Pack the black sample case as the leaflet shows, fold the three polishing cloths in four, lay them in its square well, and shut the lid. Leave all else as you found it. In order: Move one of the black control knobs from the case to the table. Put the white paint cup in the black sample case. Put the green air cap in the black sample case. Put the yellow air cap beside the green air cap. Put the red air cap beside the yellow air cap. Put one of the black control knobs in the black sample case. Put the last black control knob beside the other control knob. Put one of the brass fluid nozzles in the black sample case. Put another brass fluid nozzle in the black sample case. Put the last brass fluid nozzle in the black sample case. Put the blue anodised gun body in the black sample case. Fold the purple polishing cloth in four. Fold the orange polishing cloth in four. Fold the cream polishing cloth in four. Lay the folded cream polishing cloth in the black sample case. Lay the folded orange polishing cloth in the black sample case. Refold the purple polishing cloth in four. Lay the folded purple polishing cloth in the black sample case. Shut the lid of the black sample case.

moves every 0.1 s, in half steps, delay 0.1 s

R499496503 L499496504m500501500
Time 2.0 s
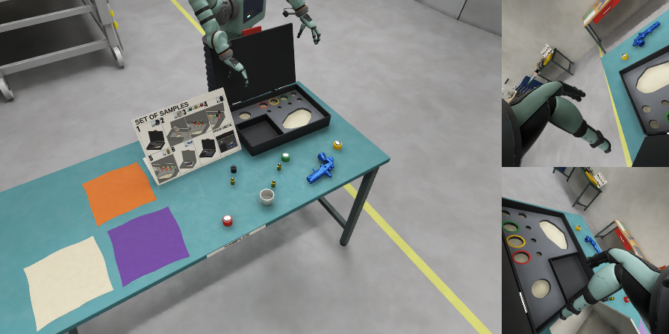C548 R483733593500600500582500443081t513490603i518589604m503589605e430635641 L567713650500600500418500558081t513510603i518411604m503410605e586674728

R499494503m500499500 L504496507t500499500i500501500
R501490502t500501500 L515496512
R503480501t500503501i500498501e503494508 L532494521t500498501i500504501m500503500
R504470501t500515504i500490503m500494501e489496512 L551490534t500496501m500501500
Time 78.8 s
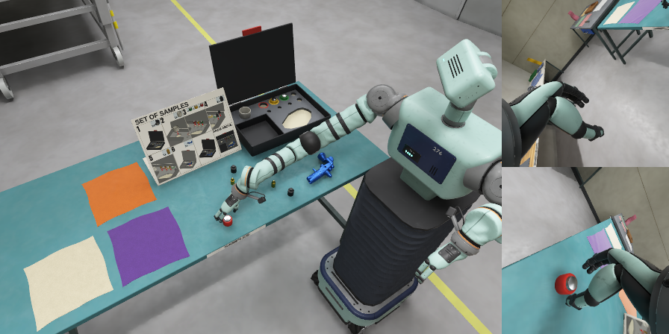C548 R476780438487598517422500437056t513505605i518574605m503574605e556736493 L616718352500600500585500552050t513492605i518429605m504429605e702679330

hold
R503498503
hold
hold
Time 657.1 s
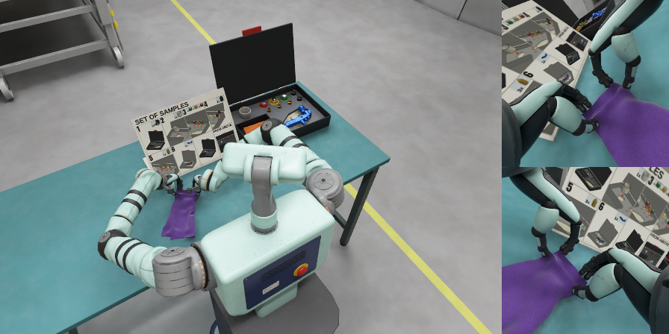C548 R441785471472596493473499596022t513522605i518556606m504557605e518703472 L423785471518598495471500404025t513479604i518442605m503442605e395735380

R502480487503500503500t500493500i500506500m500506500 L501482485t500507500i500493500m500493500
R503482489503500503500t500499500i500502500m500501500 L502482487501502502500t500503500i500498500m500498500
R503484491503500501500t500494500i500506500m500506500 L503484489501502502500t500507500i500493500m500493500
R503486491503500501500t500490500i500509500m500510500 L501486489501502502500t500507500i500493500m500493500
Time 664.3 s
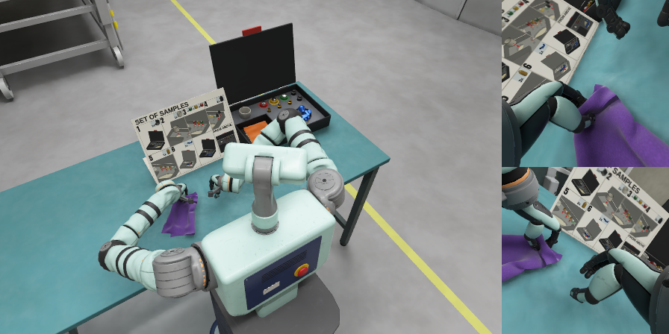C548 R461777464478598498463494593030t513518604i518561605m504561605e532696478 L429791465503600501497501400005t513468602i518452603m504449603e395740374

L499506492i499508498
L499506492t501490496i499509497m500504499
L499504492t501490496
L499506492t501489496
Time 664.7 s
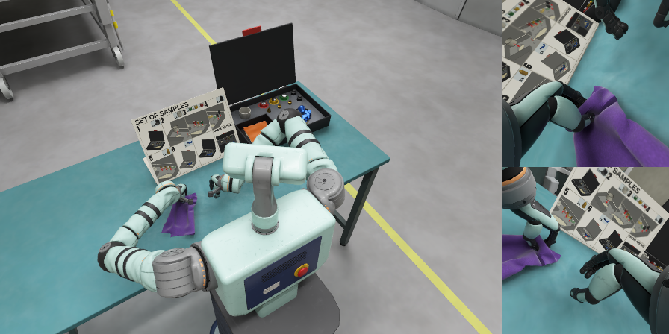C548 R461777464478598497463494593030t513518604i518561605m504561605e532696478 L429791464504600501497501400002t513467602i517453604m503452603e395740374

L499506492i500509497m500503499
L501506491i500510497
hold
L501506496t501488496m501504499
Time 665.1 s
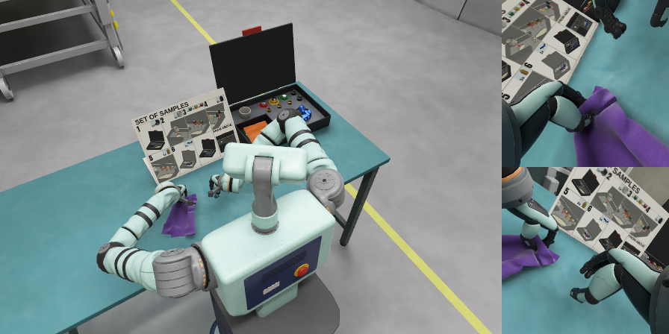C548 R461777464478598498463494593030t513518604i518561605m504561605e532696478 L429791463503600501497501400001t513467602i518453604m503453604e395740373

Li499510496
hold
Lt501487495i499511496m500505498
hold
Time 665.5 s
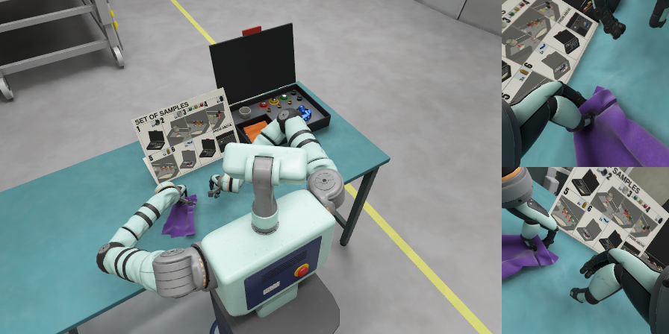C548 R461777464478598498463494593030t513518604i518561605m504561605e532696478 L429791463503600501497501400001t513467603i517453604m504453604e395740373

L500496500500500500500
L500494500
L502492499
L502486499t502486495
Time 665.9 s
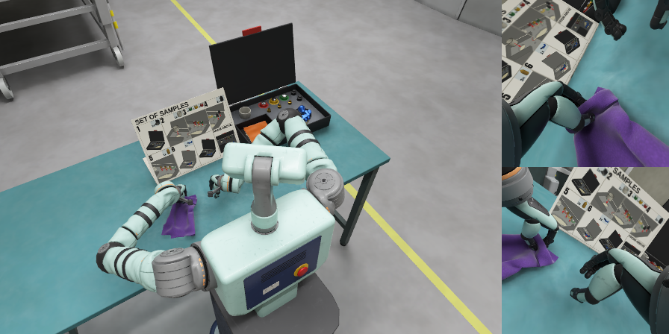C548 R461777464478598497463494593030t513518604i518561605m504561605e532696478 L429790463504600501497501400001t513467603i517454605m504454604e394740373

R503496497 L502482499498500501500
L502480499i500511495m500505498
L501476502
L500474500
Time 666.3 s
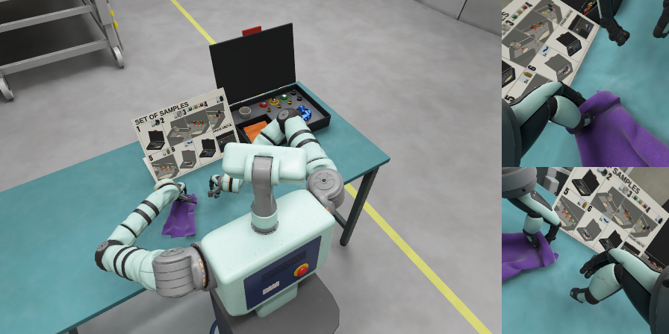C548 R461777464478598498463494593030t513518604i518561605m504561605e532696478 L429787463504600500497500400000t513467603i517454605m503453604e394738374

L501472497
L502470499
L502470499
L504470499
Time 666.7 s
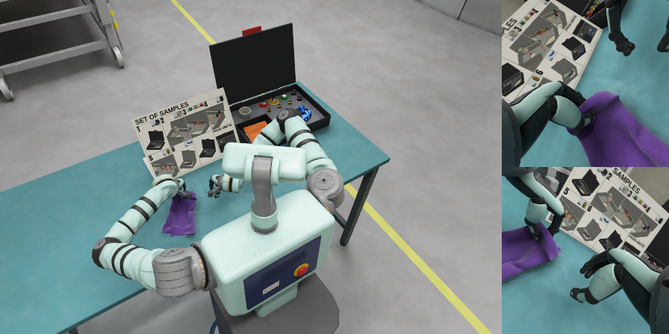C548 R461777464478598498463494593030t513518604i518561605m504561605e532696478 L429781464503600500497500400000t513467603i518454605m503453605e392735374

L501472497
L499474498
L502478499
L502484499
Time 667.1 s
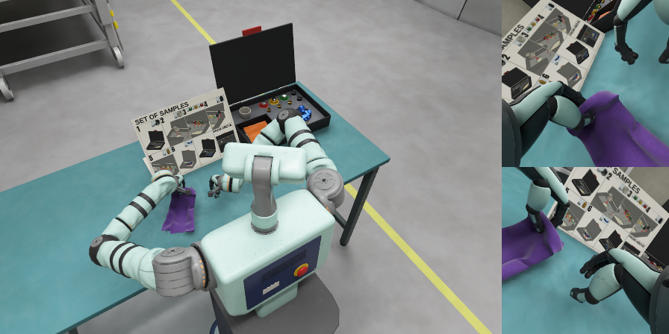C548 R461777464478598497463494593030t513518604i518561605m504561605e532696478 L429776464503600500497500400000t513467603i518454605m503453605e391732375

hold
hold
hold
R510494505500494500500 L503478495500494500500
R518490511500488500500 L504462492500490500500
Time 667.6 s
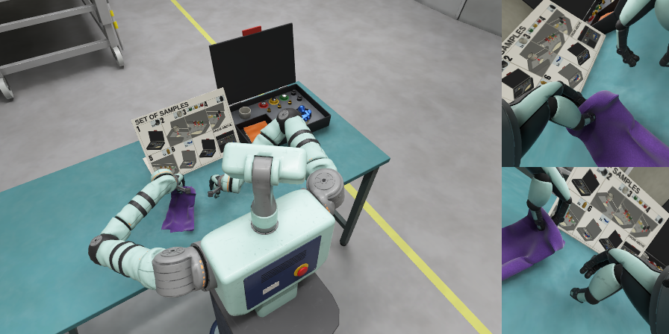C548 R461777464478598497463494593030t513518604i518561605m504561605e532696478 L429775464503600500497500400000t513467603i518454605m503453605e391732375

R523488513500488500500 L504458492500490500500
R523490513499488498500 L503458491500488500500
R521490514499488498500 L501458491500488500500
R521488514498488501500 L502458493500490500500
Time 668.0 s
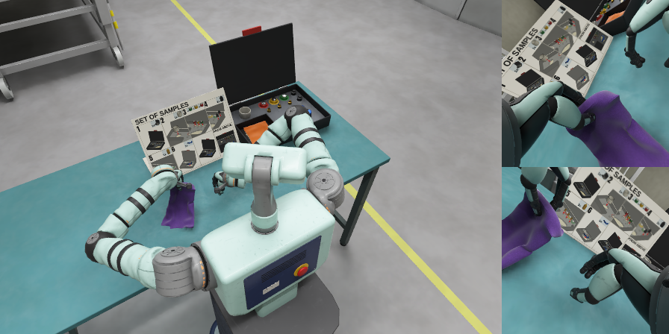C548 R465775467479598496456494590030t513518604i518561605m504561605e539693480 L429767462504600500504500400000t513467603i518454605m503453605e389728375

R521490514498488501500 L502460493500490500500
R519490513500488500500 L503460497500488500500
R516492511500486500500 L507462502500486500500
R516494511500486500500 L508466506500486500500
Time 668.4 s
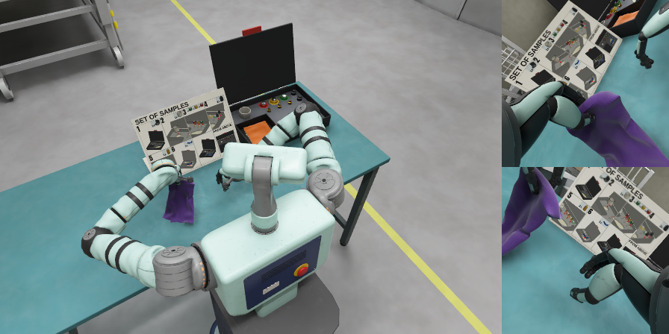C548 R470773470480598493447495585030t513518604i518561605m504561605e547691480 L429758461504600501514500401000t513467603i518454605m503453605e388723377

R515494512500486500500e525486500 L508468510500486500500
R513494513500484500500e518482498 L508470512500486500500
R513492513500484500500e520488498 L510470511500486500500
R513494513500486500500e523492499 L510470511500486500500
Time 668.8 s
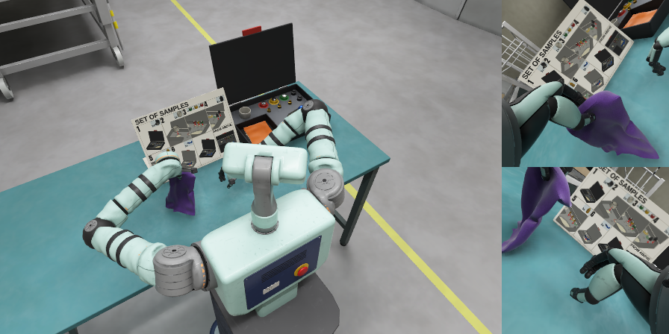C548 R473773473481598490437495578030t513518604i518561605m504561605e553688480 L431751464504600501525500403000t513467603i518454605m503453605e389719382

R510494511500486500500e514492497 L508470512501484502500
R509494510500486500500 L509474514501484502500
R508496510501486502500 L506480517500486500500
R503498509500486500500 L504488518500486500500
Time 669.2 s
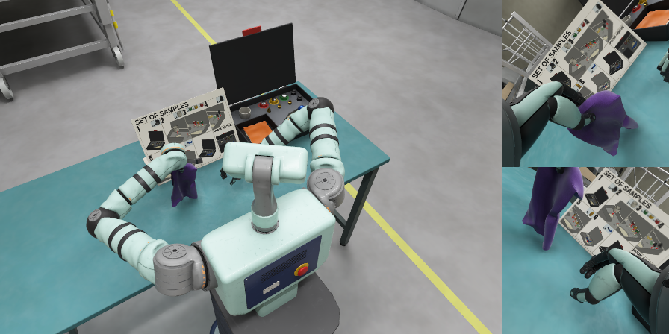C548 R475772476482598489429495570030t513518604i518561605m504561605e558686480 L433745467503600502536501407000t513467603i518454605m503453605e392714387

R501496508500486500500 L504490520500486500500
R499496504500486500500 L504492520500486500500
R499496504500488500500 L504494518502486499500
R499496504500490500500 L503494514503488501500
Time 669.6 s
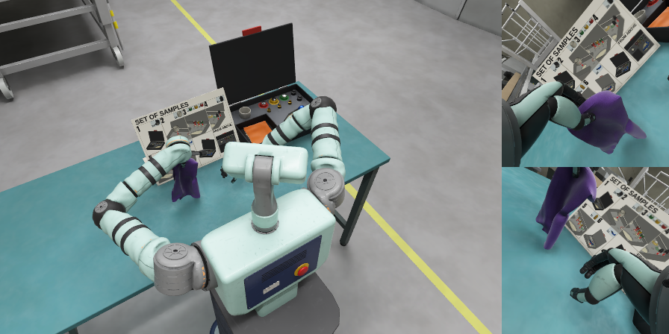C548 R475772478483598487422495563030t513518604i518561605m504561605e559685480 L433744471503600501545500411000t513467603i518454605m503453605e396711393

R499498503500492500500 L503494509501492502500
R500498500500494500500 L502496506500496500500
hold
L499496498
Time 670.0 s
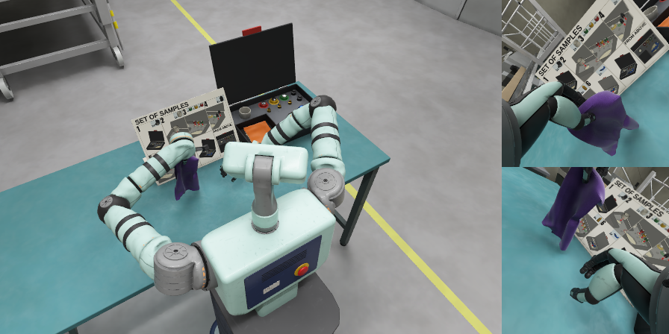C548 R475772480484598485418495556030t513518604i518561605m504561605e559684479 L434743475503600502552500414000t513467603i518454605m503453605e398711396

hold
hold
hold
hold
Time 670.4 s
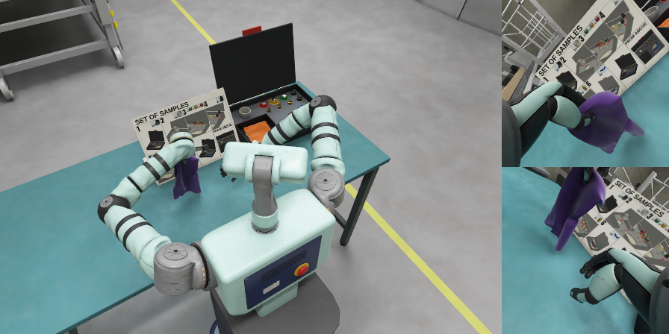C548 R475772480484598485418495556030t513518604i518561605m504561605e559684479 L434743475503600502552500414000t513467603i518454605m503453605e398711396

L499498496
hold
hold
hold
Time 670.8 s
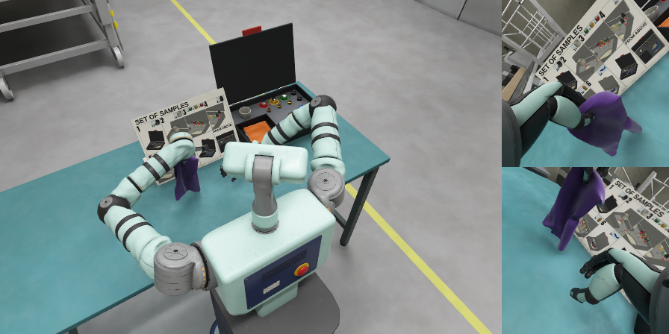C548 R475772480484598485418495556030t513518604i518561605m504561605e559684479 L434743475503600502552500414000t513467603i518454605m503453605e398711396

hold
hold
hold
hold
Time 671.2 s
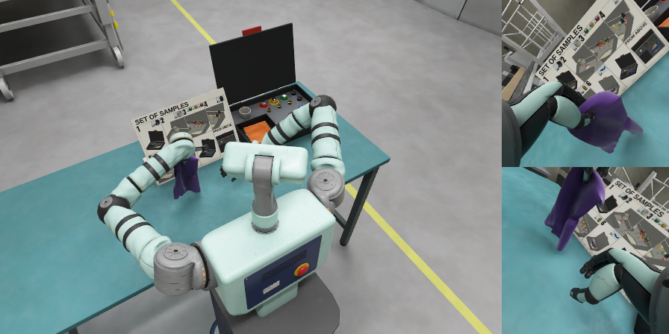C548 R475772480484598485418495556030t513518604i518561605m504561605e559684479 L434743475503600502552500414000t513467603i518454605m503453605e398711396

hold
hold
hold
hold
